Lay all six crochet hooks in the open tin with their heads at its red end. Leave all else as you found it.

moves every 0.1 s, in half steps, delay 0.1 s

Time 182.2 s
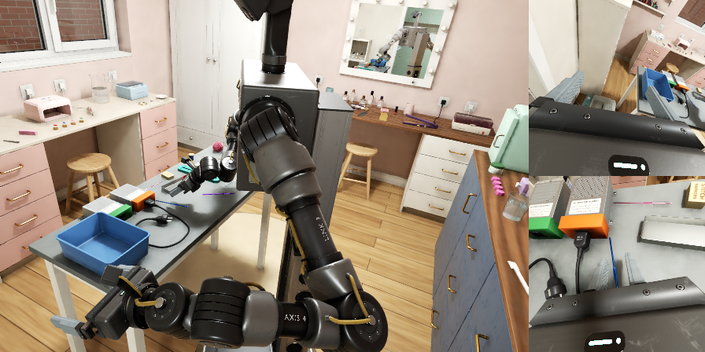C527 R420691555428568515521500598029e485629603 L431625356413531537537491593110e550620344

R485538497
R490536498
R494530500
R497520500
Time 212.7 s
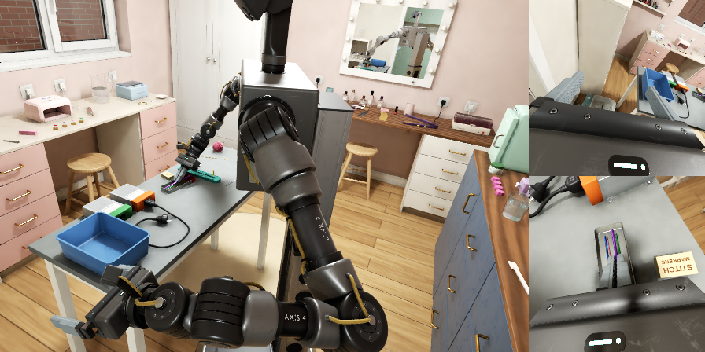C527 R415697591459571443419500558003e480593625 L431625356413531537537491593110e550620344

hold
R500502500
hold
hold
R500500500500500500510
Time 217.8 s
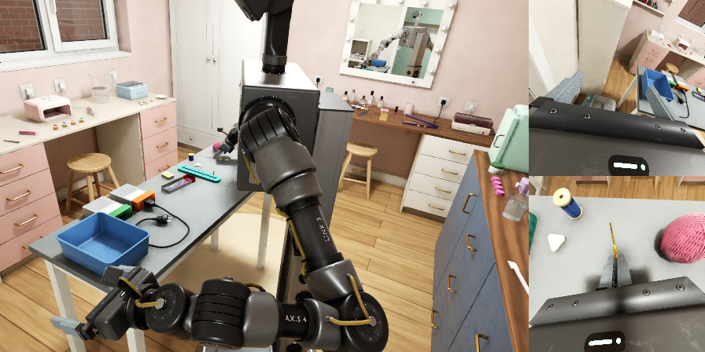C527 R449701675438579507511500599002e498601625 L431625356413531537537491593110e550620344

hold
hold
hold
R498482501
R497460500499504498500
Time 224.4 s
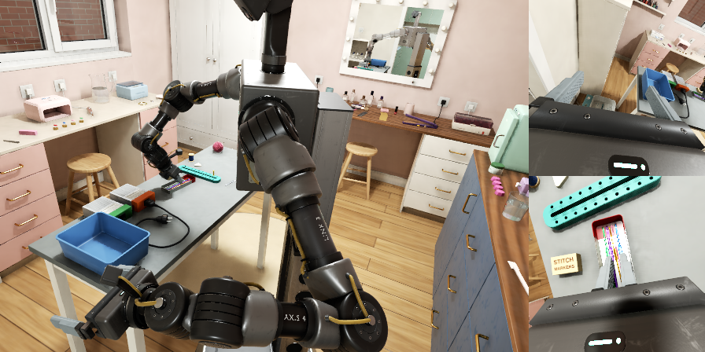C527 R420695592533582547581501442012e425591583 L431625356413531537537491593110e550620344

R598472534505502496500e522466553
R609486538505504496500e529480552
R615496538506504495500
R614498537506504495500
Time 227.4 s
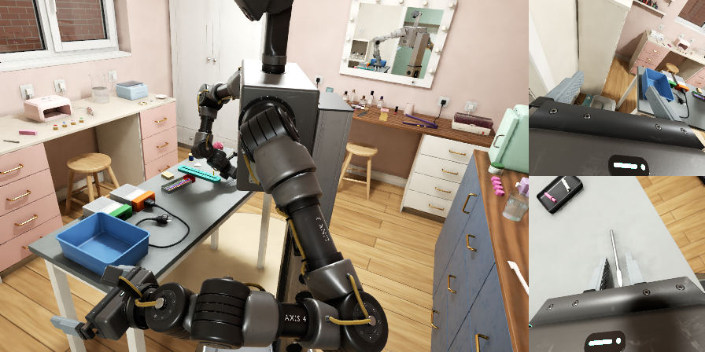C527 R486701616542573554579500438029e452598610 L431625356413531537537491593110e550620344

R499504498498500501470
hold
hold
hold
R500504503500500500500
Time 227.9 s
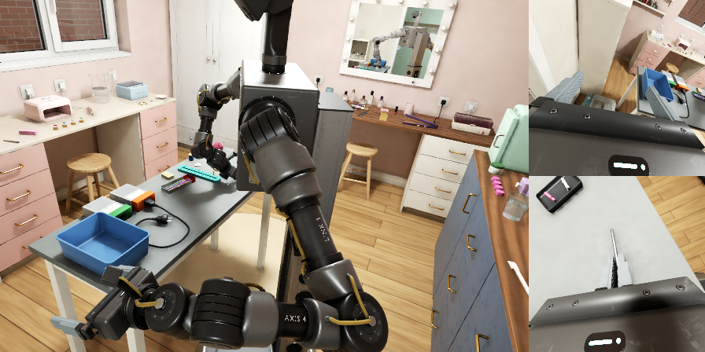C527 R485701616542573554579500438005e452598610 L431625356413531537537491593110e550620344

hold
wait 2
R500480503
R498458501498496501500
R490444498495486504500
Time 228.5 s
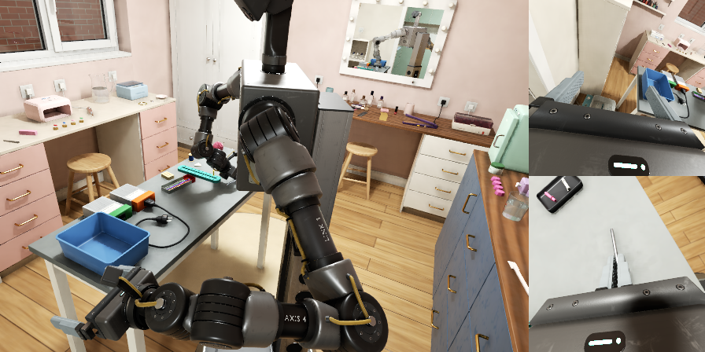C527 R485700616542573554579500438004e452598610 L431625356413531537537491593110e550620344

R480448496491474505500
R474458494488466508500
R468470496488462508500
R460482506487460506500
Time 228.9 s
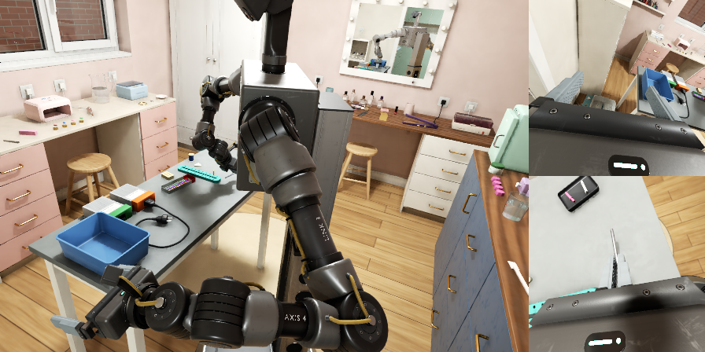C527 R482690615531577555587500451004e455590616 L431625356413531537537491593110e550620344

R449488515485460505500
R448492519487460503500
R449494517488460505500e561468540
R452496512489460502500e568478536
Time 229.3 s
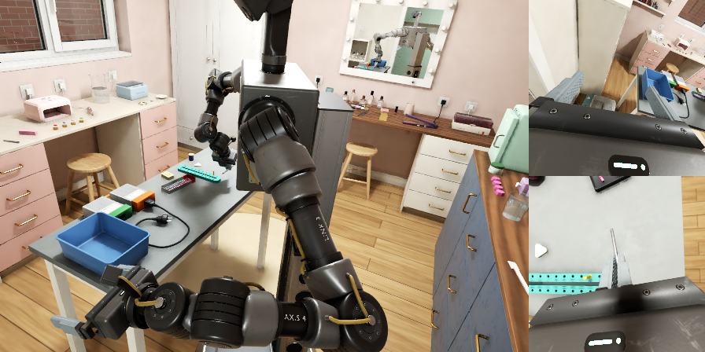C527 R473687617514583554597499475004e461583621 L431625356413531537537491593110e550620344

R457494508489460502500
R459494504489458502500
R460494500490458501500
R464496494490458501500
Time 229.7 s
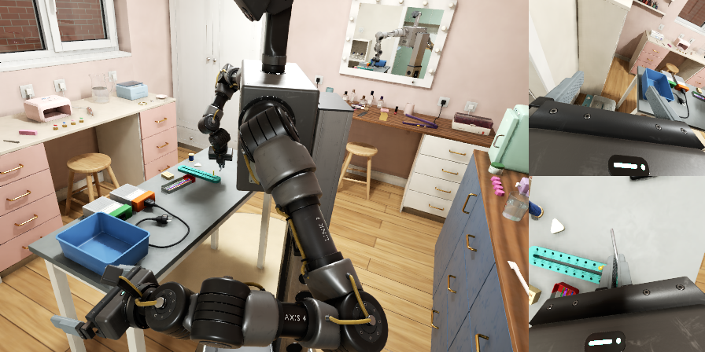C527 R464686619499587549600500503004e474578627 L431625356413531537537491593110e550620344

R465496490492458499500
R468496488492458499500
R469498485493458498500
R470498484493458498500
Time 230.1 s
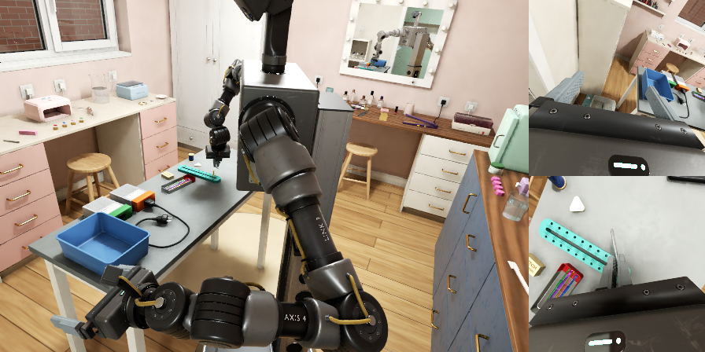C527 R457685618485590541594500534004e484573631 L431625356413531537537491593110e550620344

R470498481493458498500
R472498479496458498500
R472498477496458498500
R473498475496458498500
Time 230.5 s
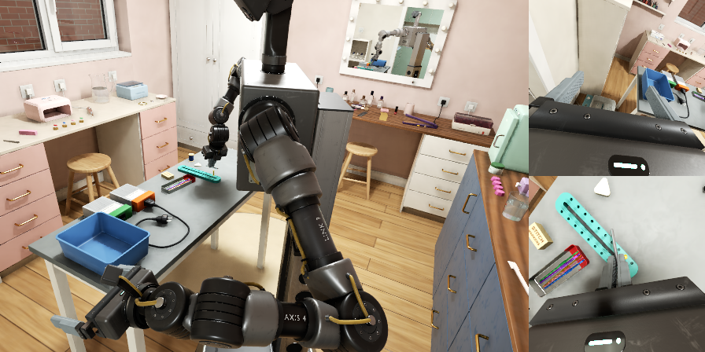C527 R452685615477591534583500556004e487572632 L431625356413531537537491593110e550620344

R475500474499458498500
R477500473500458500500
R477500473500456500500
R478500471498456501500
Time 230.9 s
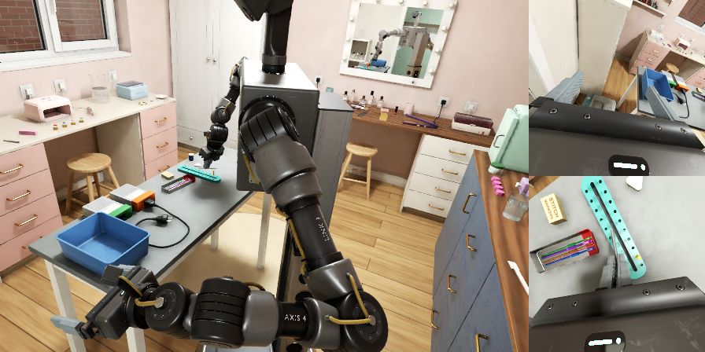C527 R447685610470592526564499577004e489571632 L431625356413531537537491593110e550620344

R480500470500458503500
R481500469500458503500
R481500469500458503500
R477500473501458504500
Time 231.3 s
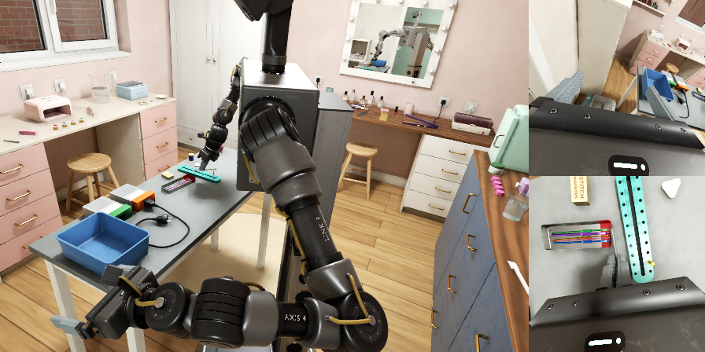C527 R442685604463592516539500592004e489572632 L431625356413531537537491593110e550620344

R473502478501458504500
R472502482501458504500
R470502484500458506500
R471502485499460508500
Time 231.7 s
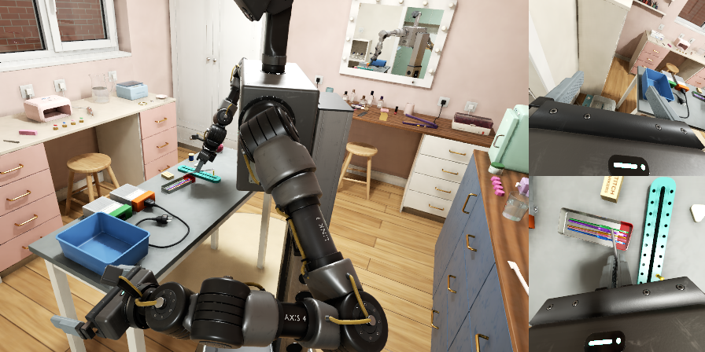C527 R437685599458591505512500599004e489572632 L431625356413531537537491593110e550620344

R470504486499460508500
R471504488499460508500
R470504486498458510500
R473502487496460511500
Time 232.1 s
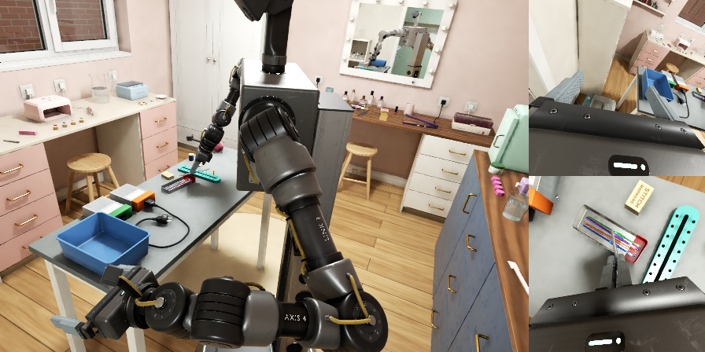C527 R431686596453588491481500598004e487573632 L431625356413531537537491593110e550620344

R473504487496460511500
R473504487495460510500
R473506487495460510500
R473506487494460511500
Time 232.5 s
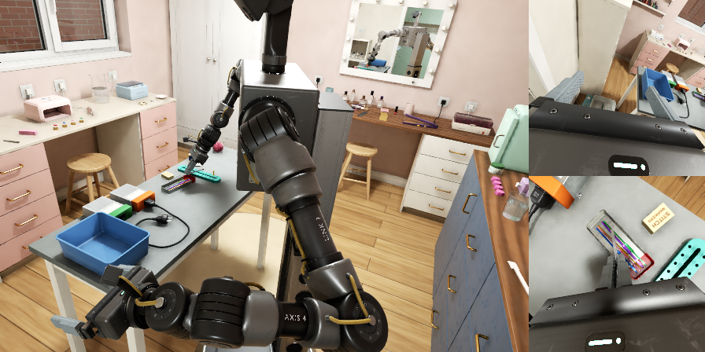C527 R426686594452585478458500591004e486574631 L431625356413531537537491593110e550620344

R474506488492460512500
R474508488491462511500
R475510490491462511500
R478512490489466509500
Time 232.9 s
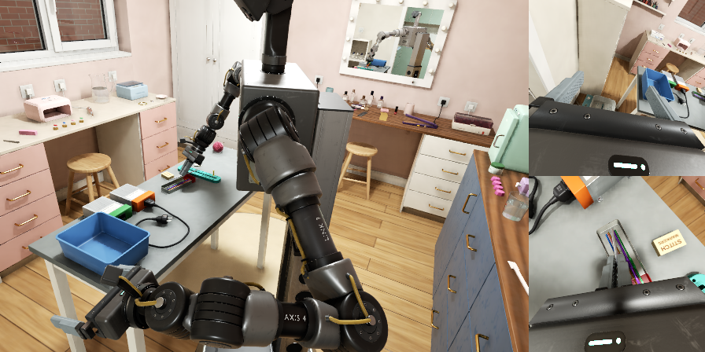C527 R421688591454579460435500576004e482577630 L431625356413531537537491593110e550620344

R481512493491472508500
R485510495492480507500
R490506495495486504500
R496504498
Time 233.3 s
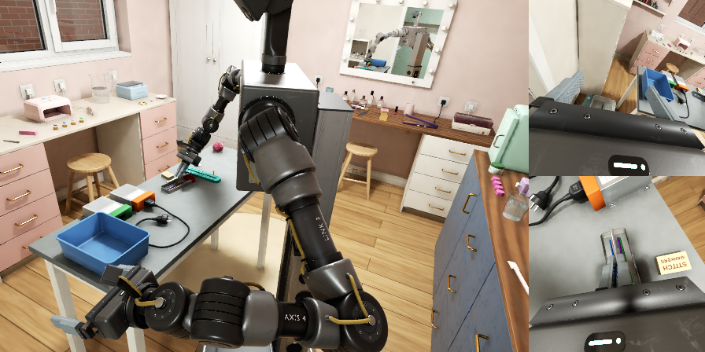C527 R417690590459574447421500561004e476581628 L431625356413531537537491593110e550620344

R497502500500496500500
hold
hold
hold
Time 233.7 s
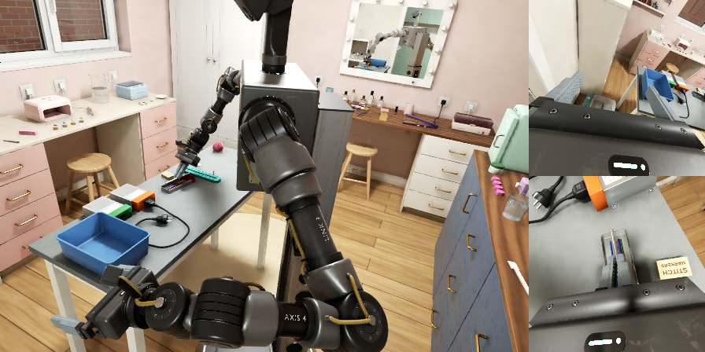C527 R416691589460573445419500558004e475582627 L431625356413531537537491593110e550620344

R501516502503500497500e483506493
R500532503506500495500
R497538503
R501534502504500499500
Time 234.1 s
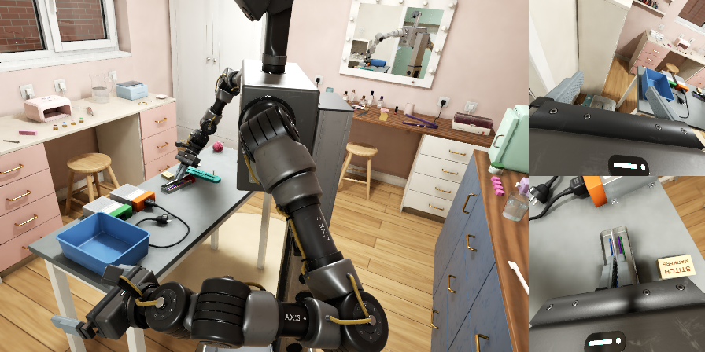C527 R416694590462575446419500558004e471585625 L431625356413531537537491593110e550620344

R501524502503500500500
R501514502
R500506500
R500502500
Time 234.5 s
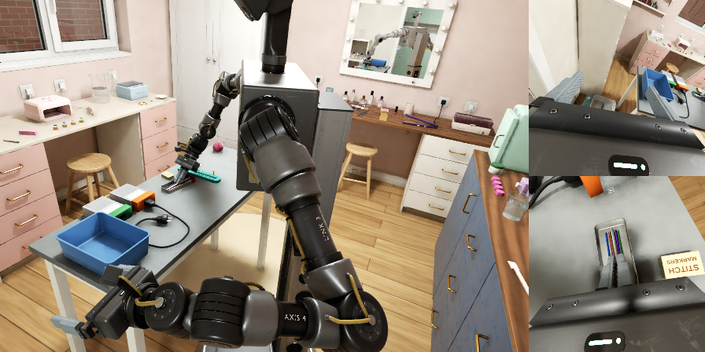C527 R416699590462576447418500558004e470587624 L431625356413531537537491593110e550620344

hold
hold
R500500500500500500510
R500500500500500500508
hold
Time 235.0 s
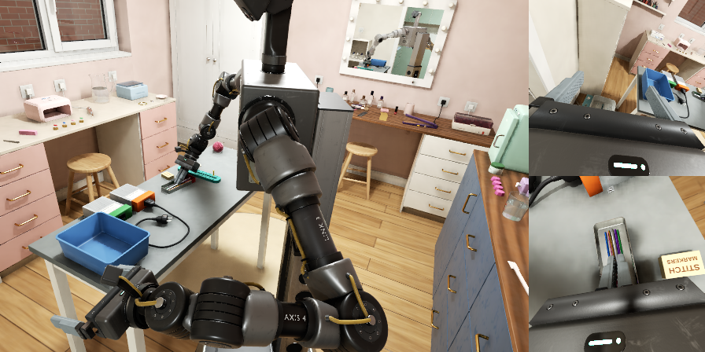C527 R416699590462576447419500558004e470587624 L431625356413531537537491593110e550620344

hold
hold
hold
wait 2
R502484499
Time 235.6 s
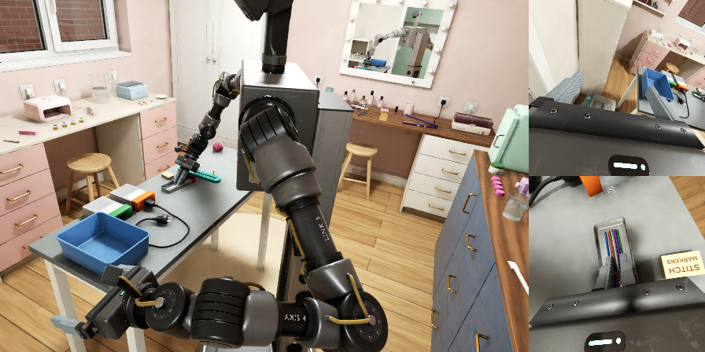C527 R416699590462576447419500558012e470587624 L431625356413531537537491593110e550620344

R500466500
R501454502
R501458502
R500472500
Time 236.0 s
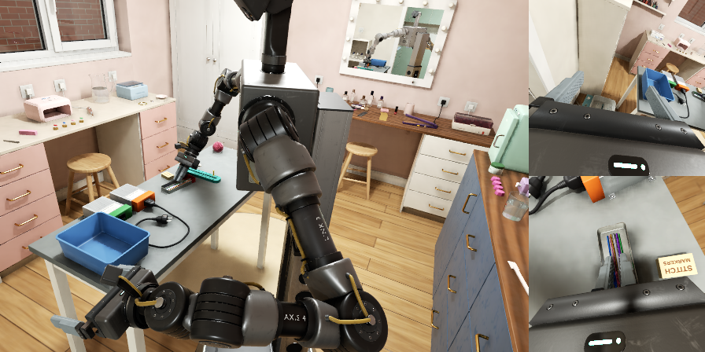C527 R416694590462576447419500558012e472583626 L431625356413531537537491593110e550620344

hold
hold
hold
R500500500
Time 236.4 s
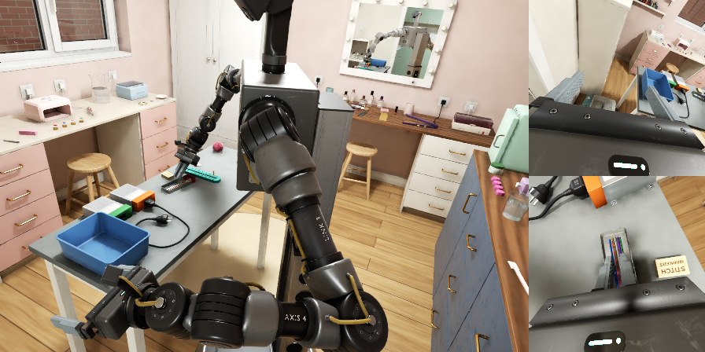C527 R416690590462576448419500558012e474581627 L431625356413531537537491593110e550620344

R507490502500500500540
R518474506498500501540
R532454509494500502540
R550440515493500504540
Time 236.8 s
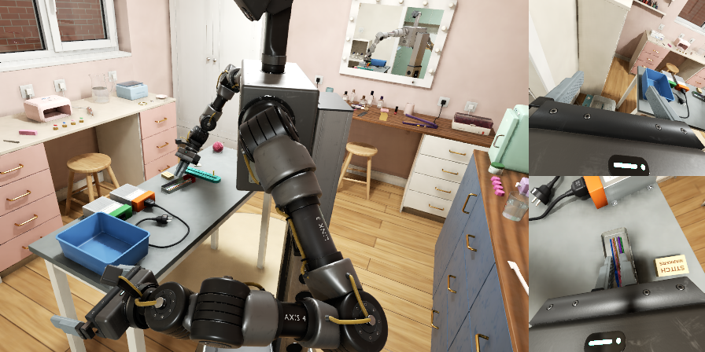C527 R417688590462576447419500558015e476579628 L431625356413531537537491593110e550620344

R561428519491500505540
R567422519491500508540
R567426519490500506540
R560434517491500505537
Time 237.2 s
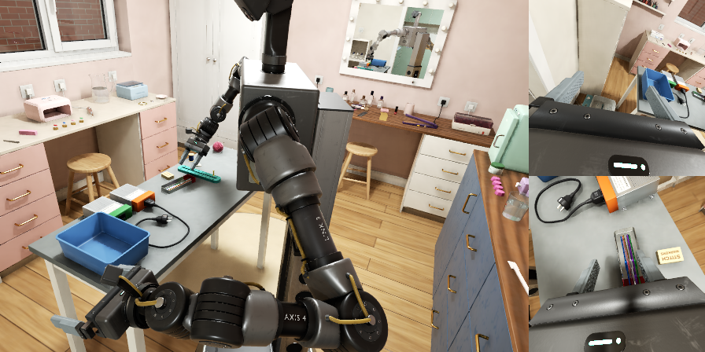C527 R428675593459572444419500558073e491570633 L431625356413531537537491593110e550620344

R546448513493498504500
R532464509494498502500
R521480506496500501500
R508490503
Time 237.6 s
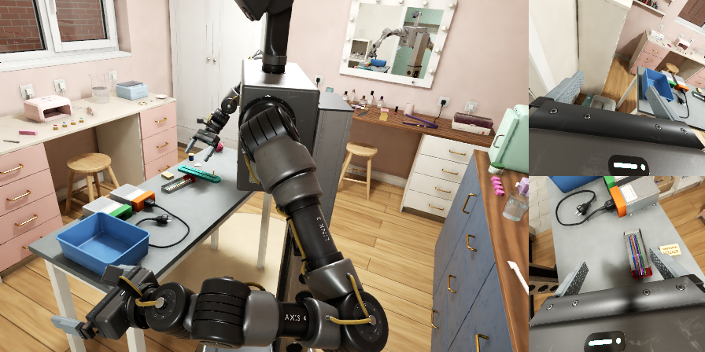C527 R438664596457568440418500558110e505563634 L431625356413531537537491593110e550620344

R503496503498500501500
R500498500
hold
hold
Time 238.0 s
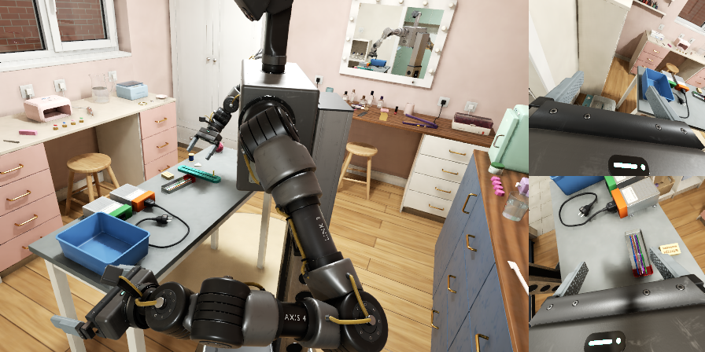C527 R439663597457567440419500558110e506562634 L431625356413531537537491593110e550620344

hold
hold
hold
hold
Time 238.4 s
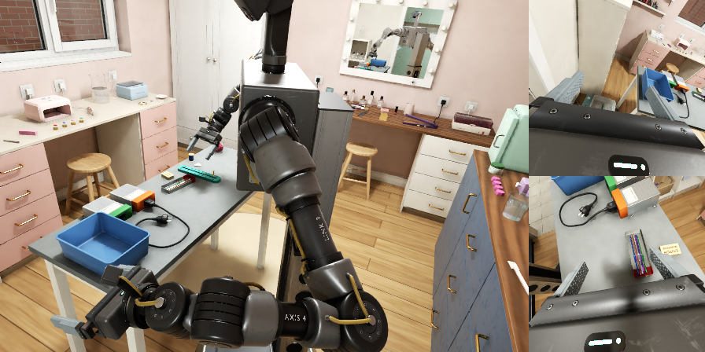C527 R439663597457567439419500558110e506562634 L431625356413531537537491593110e550620344

hold
hold
hold
hold
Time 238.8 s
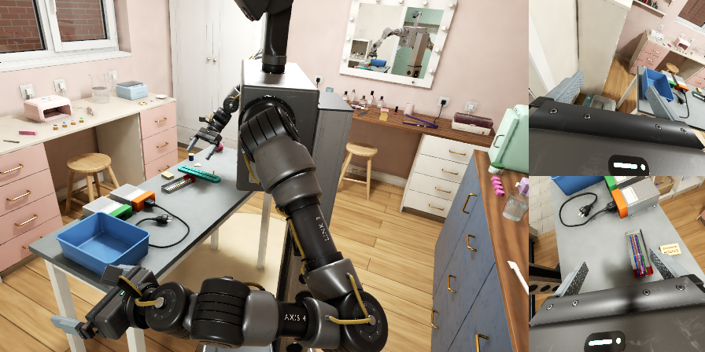C527 R439663597457567439419500558110e506562634 L431625356413531537537491593110e550620344

done
